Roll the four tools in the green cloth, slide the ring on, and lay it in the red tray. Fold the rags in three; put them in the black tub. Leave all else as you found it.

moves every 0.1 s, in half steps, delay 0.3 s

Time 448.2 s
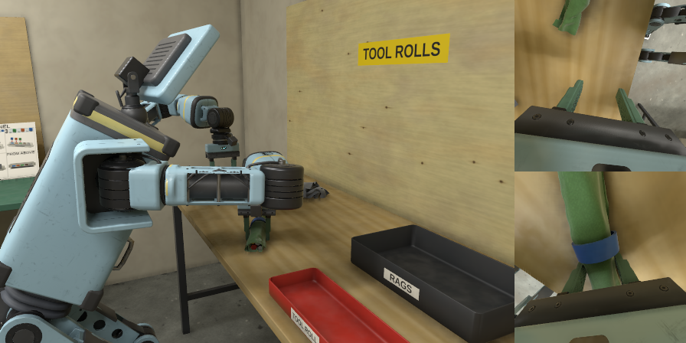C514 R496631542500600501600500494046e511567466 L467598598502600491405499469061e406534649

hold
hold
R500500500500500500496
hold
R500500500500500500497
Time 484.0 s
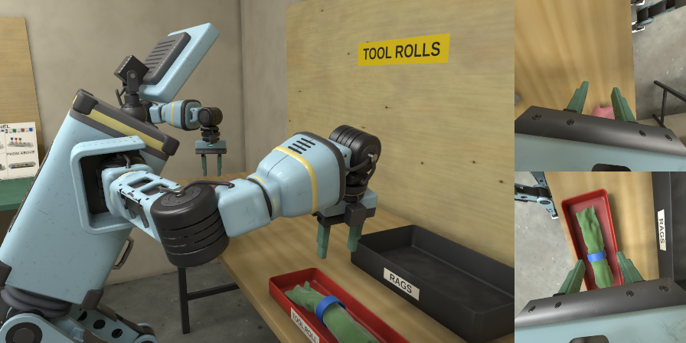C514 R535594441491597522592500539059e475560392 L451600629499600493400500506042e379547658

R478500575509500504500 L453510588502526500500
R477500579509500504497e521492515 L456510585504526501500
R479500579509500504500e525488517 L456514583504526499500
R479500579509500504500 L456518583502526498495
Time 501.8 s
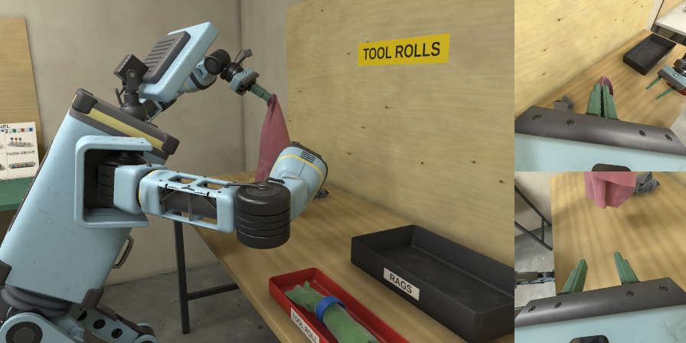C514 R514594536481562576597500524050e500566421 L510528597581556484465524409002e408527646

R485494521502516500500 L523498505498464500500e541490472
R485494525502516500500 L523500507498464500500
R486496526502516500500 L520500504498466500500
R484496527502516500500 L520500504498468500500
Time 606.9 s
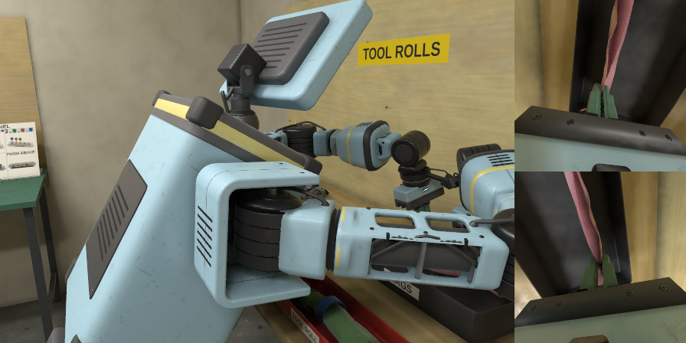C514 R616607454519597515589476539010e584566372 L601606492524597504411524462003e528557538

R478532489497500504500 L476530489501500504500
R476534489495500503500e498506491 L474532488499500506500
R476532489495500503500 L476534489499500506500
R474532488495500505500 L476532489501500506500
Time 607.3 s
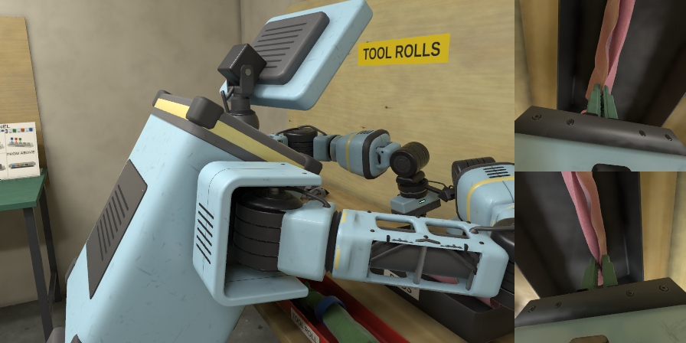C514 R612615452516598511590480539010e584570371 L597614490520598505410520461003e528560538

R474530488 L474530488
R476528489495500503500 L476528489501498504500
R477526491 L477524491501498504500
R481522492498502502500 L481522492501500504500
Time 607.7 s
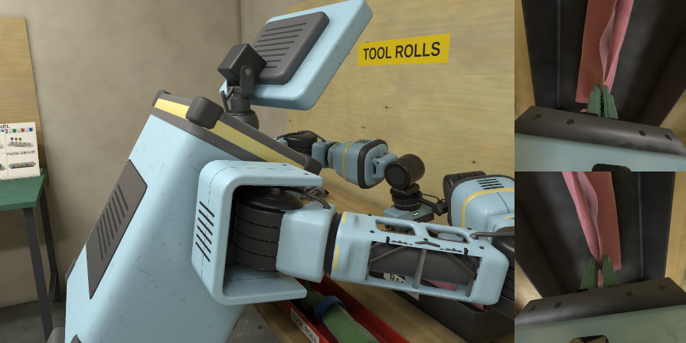C514 R607621450514599508591484539010e583571369 L592620488516599505409516461003e527563539

R483518492498502502500 L483518492
R487514495 L487514495
R491510496 L490510498
hold
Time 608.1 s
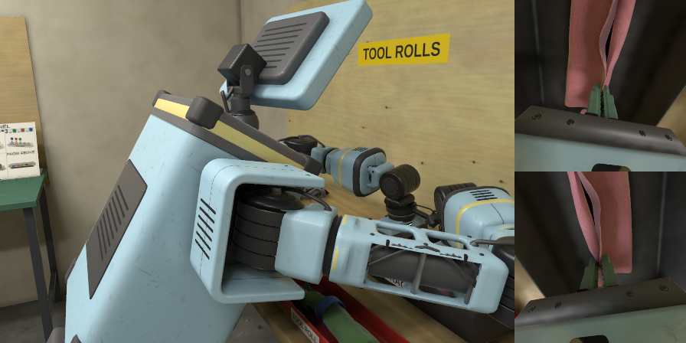C514 R602626448513599506591486539010e582574368 L587626486513599506409514461003e527566539

hold
hold
R500500500500500500510 L500502498500500502510
R500500500500500500516 L498502498500500502523
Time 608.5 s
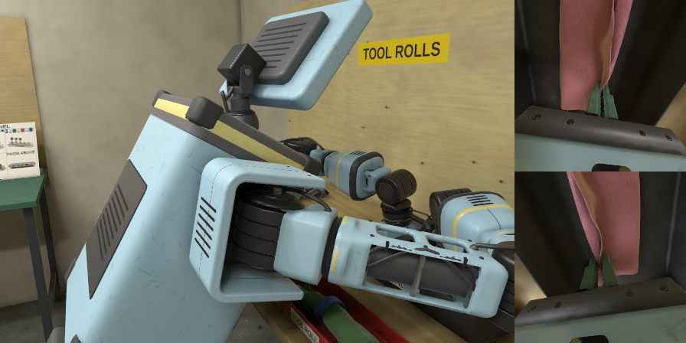C514 R601628447513599506591486539010e582574368 L586627486513599506409514461003e527566539

R498500500500500502500 L498500500500500502500
R498498500497500504504 L498496500500500502504
R496488499 L498488500498500502500
R495478497500500502500 L495478497497500504503
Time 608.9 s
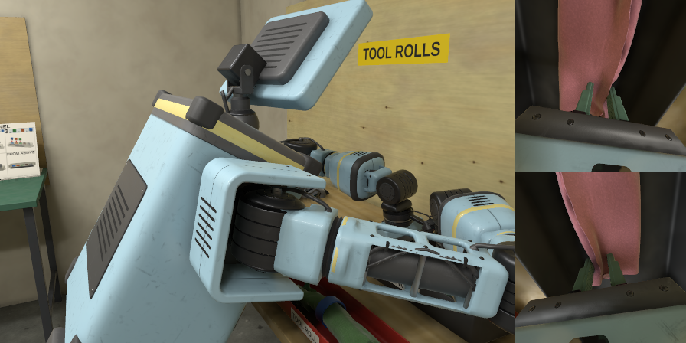C514 R600628447512599505591487539026e582574368 L585627485512599505409513461026e527567539

R493470496500500502500 L492470498
R493464496 L493464496e499474504
R496464497 L496464501
R501468496500500500503 L497468504
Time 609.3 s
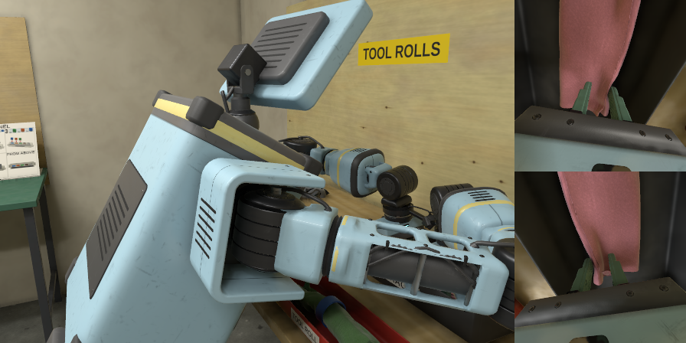C514 R599624446510599504591489539030e583573368 L584623485510599504409511461032e527565539

R503474496 L499474504
R501480496 L499480504
R501490496
L500496502
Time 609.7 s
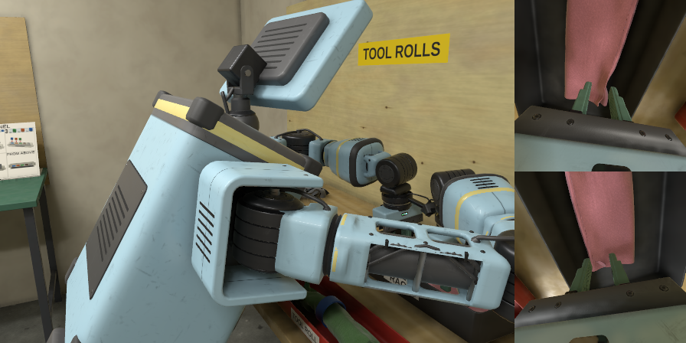C514 R599617446510599504591489539033e583570367 L583616485510599504409511461032e527560540

R500500500 L500500500
hold
R500500500500500502491 L500500500500500500492
R504504501 L502502500
R508508502 L504504501500500502500
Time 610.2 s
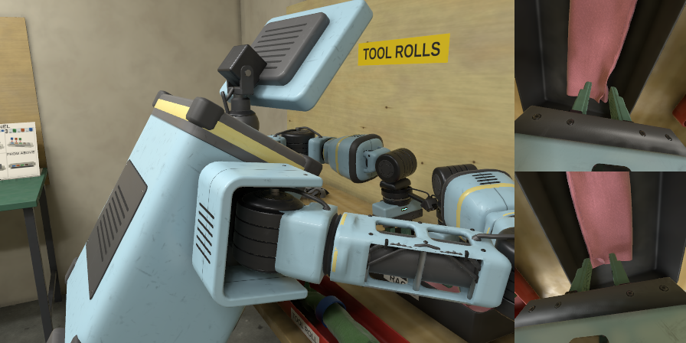C514 R599616445510599504591489539033e583569367 L583615486510599504409511461032e526560541

R508508502e501496504 L506506501
R508508502500500502500 L506506501500500502500
R507508504500500502493 L506506501500500502492
R505510503 L506506501
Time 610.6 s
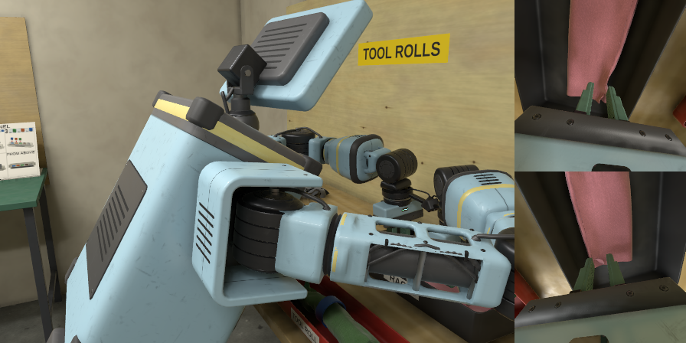C514 R600617445509600504592490539024e583569367 L584615486509599504409510461024e527560540

R508508502 L506504501
R508508502 L508504502
R508508502500500502500 L508506502500500502500
R508508502 L505506503
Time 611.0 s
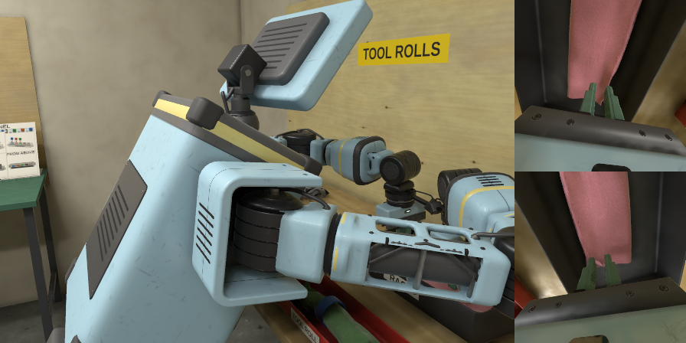C514 R601619446508600504592491539017e583570368 L585617486508600503408509461016e527561539

R508508502 L505506503
R506510501498500500500 L506506501
R508510502 L504506499
R508508502500500502492 L504506501500500502493
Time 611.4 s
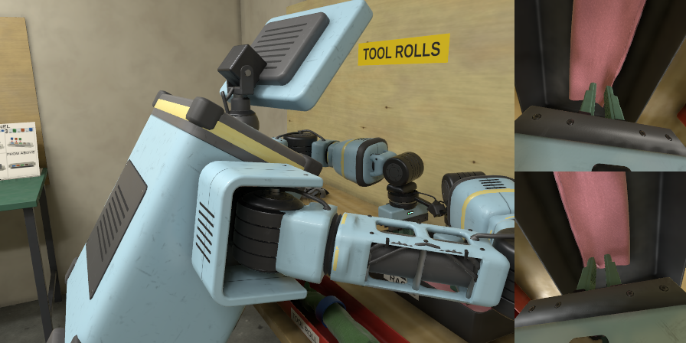C514 R603620446507600504592492539017e583571369 L587618486507600503408508461016e528562538

R506508501 L506506501
R506510501 L506506501498500502500
R506510501500500502500 L504506501
R506510501 L504508503
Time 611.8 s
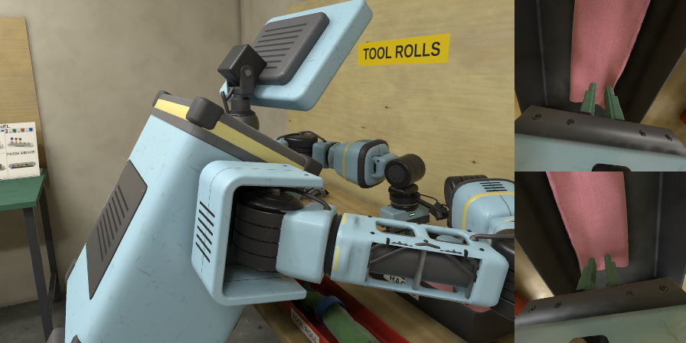C514 R605622447506600503592493539007e583571370 L588619487506600503408507461010e528563537

R506510501 L504508501500500502500
R504510499498500502500 L504508501
R502510498 L500508500500500502503
R500510498500500502500 L496510499500500502503
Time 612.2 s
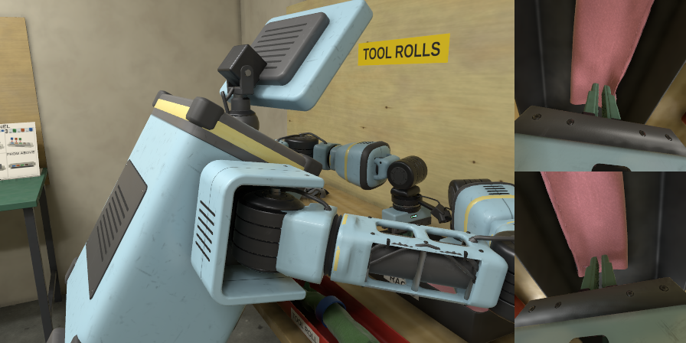C514 R606624447505600503592494539007e583572371 L589621487506600502408506461008e528564537

R498510498500500502503 L494510499499500504503
R496508497500500502503 L492510498499500504496
R496506497500500502497 L490508500
R497506495500500502500 L490508500498500502500
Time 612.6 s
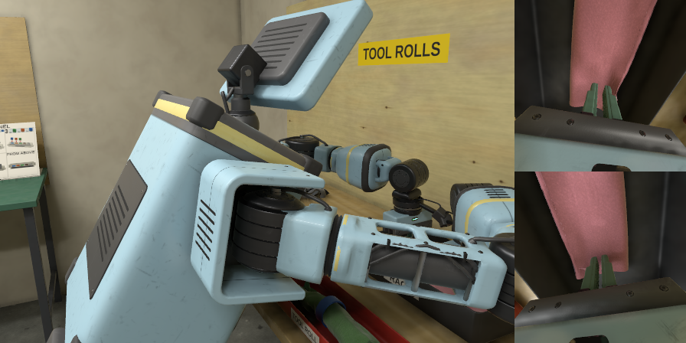C514 R606627447504600502592496539010e583573371 L588623487503600502408504461012e528565536

R497506495498500502500 L492506500
R495504495498500502500 L492506498
R495502493500500502500 L492506498
R496500489 L490506498500500502500
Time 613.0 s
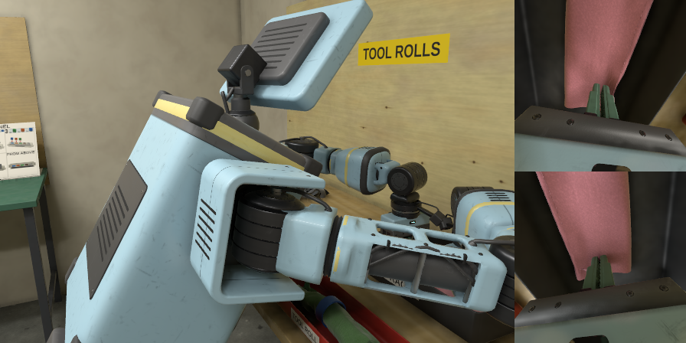C514 R606628446502600501592497539004e583574371 L587624487502600501408502461004e528566538

R494500489 L490504498
R494500491500500502500 L492504500
R496502491 L494504501
R496502489 L494504499
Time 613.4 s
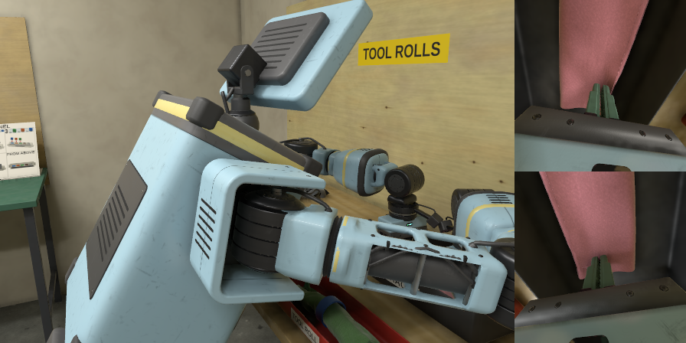C514 R605628444501600501592498539004e583574369 L585625486501600500408501461004e527567538

R494500489 L494504499
R494500489 L494504499500500502500
R494500491 L494502501
R496500491 L494502499
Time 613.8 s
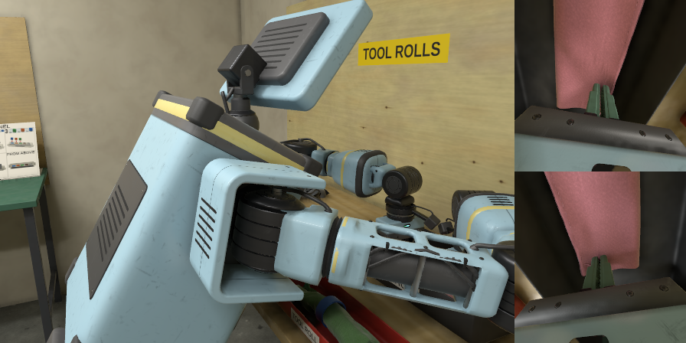C514 R604629442501600500592499539004e582574367 L583626486501600500408501461004e527568539

R496500489 L494502499
R494502489 L494504499
R494502491 L494504499e500494502
R494502491 L494504499
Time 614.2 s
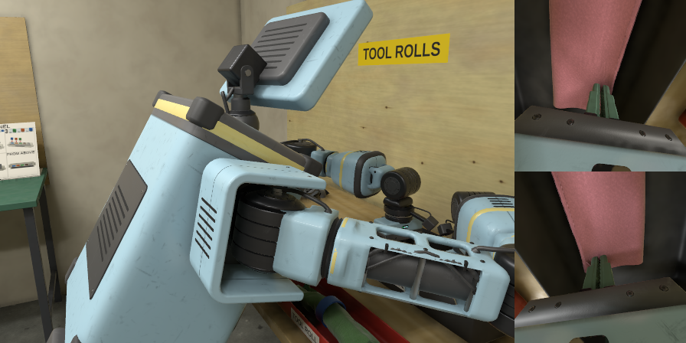C514 R602629440501600500592499539004e581574364 L582627486500600500408500461004e527568540

R494502491 L494502499
R493502492 L494506499
R495504495 L495506497
hold
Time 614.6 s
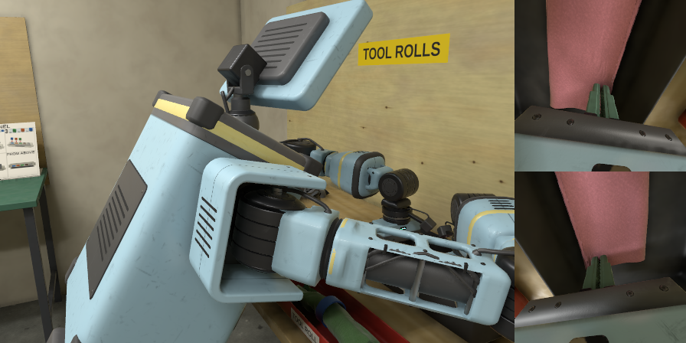C514 R601629437501600500592499539004e581574362 L581628486501600500408500461004e526567540

hold
hold
R500488500500500502504 L500488500
R500472500 L502472500500500500504
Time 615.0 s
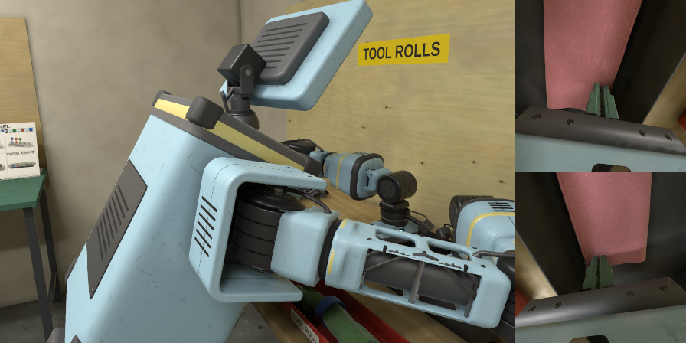C514 R600629437501600501592499539004e580575361 L580628486500600500408500461004e526568541

R502458502e504474501 L504458503
R502450502500500500508 L504450503500500500506
R503444507502500498500 L503446507498500498500
R501446513504500499506 L500446512497500495507
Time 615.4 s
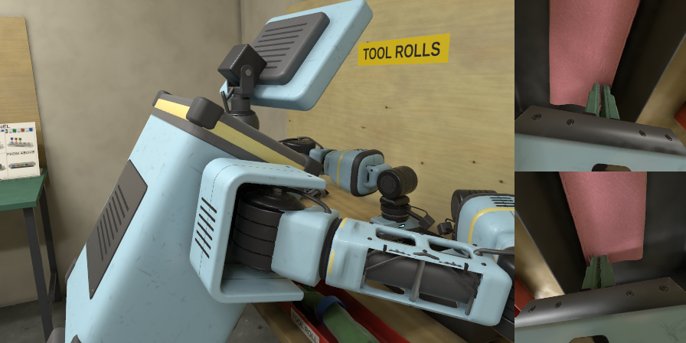C514 R600624437500600500592500539005e581572362 L580623486500600500408500461006e526565541

R500444518511498498500 L496444520498500491500
R499446524515498497506 L493444525496500489506
R501450527517500497500 L492452529496500489500e471472543
R502456529519500498503 L489460532494500489503
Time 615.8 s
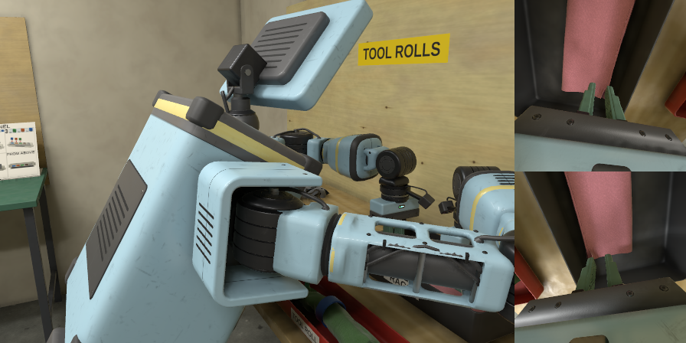C514 R601612439501600505592497540019e582567362 L580611488504600498408503461019e524560544

R506466532523498497500 L485472542494500489500
R511474535527496497503 L479480551496500489503
R516478540531496496500 L476486556496502489500
R518478541533496497503 L475488560496502489503
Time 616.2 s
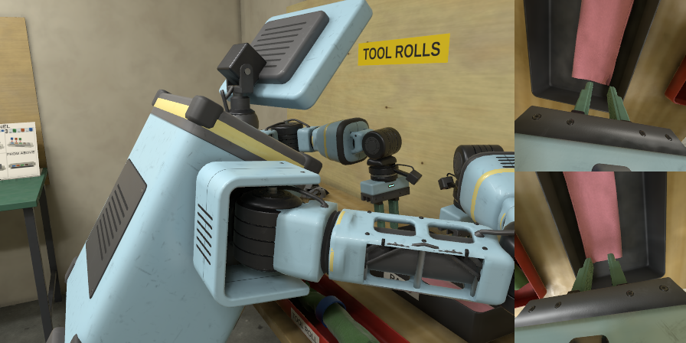C514 R601603445503598519591489539028e581565362 L577602496513599495409510461028e518556554

R515482534531496496500 L477492550496502491500
R511486527527496495500 L482494535497500493500
R505494513517496497500 L492496517499500496500
hold
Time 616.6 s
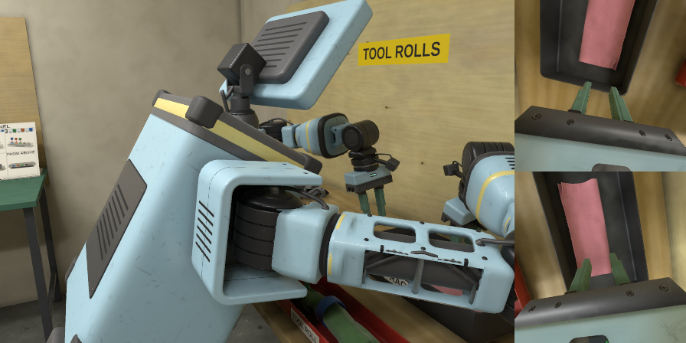C514 R605598454505591541590478538034e580568359 L572600508521597491409516461034e507557566

hold
R500500500
hold
B500501500
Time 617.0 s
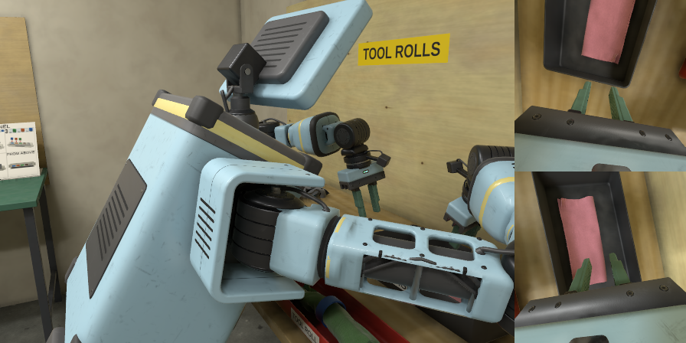C514 R605597455505588548589474538034e580569358 L571599510523597491410518461034e504557568

B500503500
L500500502 B500506500
B500508500
B500510500
B500512500
B500514500
